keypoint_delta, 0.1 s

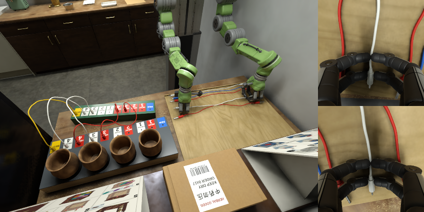R 112 678 575, 0 100 -1, -4 -1 -100, 0, tips 19 -8 131, 18 8 132, -18 12 130, -18 -13 131. L 515 677 649, 0 100 0, -28 0 96, 0, tips 19 7 132, 18 -8 132, -18 -13 131, -18 13 131. Base. Camera 1544, -3 75 66, 100 4 0

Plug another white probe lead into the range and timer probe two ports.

R500502500500501501500501501t500522480i500468469m500469474r500532473 L500503500499500501499500501t500481482i500529473m500528477r500472477 B500500500
